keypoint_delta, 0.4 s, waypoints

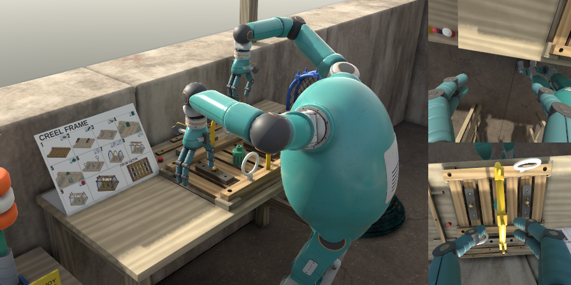R 100 645 1722, -1 100 -1, -70 -2 -72, 47, tips 0 -33 145, 12 31 146, -12 32 147. L -53 690 1211, -1 100 -1, 61 1 79, 110, tips 0 65 145, 12 -63 146, -12 -63 147. Base. Camera 955, 0 44 90, 100 0 0

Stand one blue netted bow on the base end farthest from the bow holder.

R600473612503501503497501497t500499500i500501500m500501500 L500500500497500497503500504t500500500i500499500m500500500 B500500500
